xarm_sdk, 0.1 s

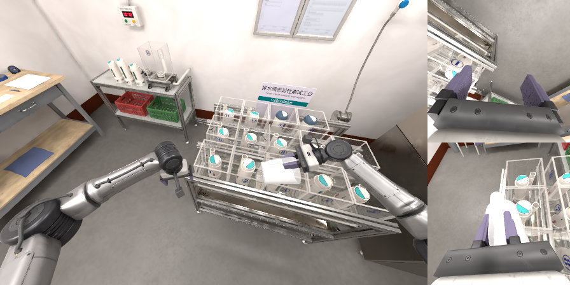R 476 -367 1118, 20 82 -53, 97 -24 0, 22. L 513 82 1071, 0 0 -100, 0 100 0, 94. Base. Head -11 52. Camera 234 -14 1635, 61 -12 -78, -19 -98 0
right.set_servo_cartesian([475.6, -366.7, 1117.7, 179.9, -57.7, 76.3])
right.set_gripper_position(197)
left.set_servo_cartesian([512.9, 82.4, 1071.5, 180.0, 0.0, -180.0])
left.set_gripper_position(850)
base.move(0.0, 0.0, 0.0)
head.move(-10.9, 51.5)

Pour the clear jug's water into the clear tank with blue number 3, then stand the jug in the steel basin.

right.set_servo_cartesian([482.4, -345.5, 1125.2, 180.0, -48.6, 76.2])
right.set_gripper_position(1)
left.set_servo_cartesian([513.1, 82.4, 1071.6, 180.0, 0.0, -180.0])
base.move(-0.1, -0.2, 0.0)
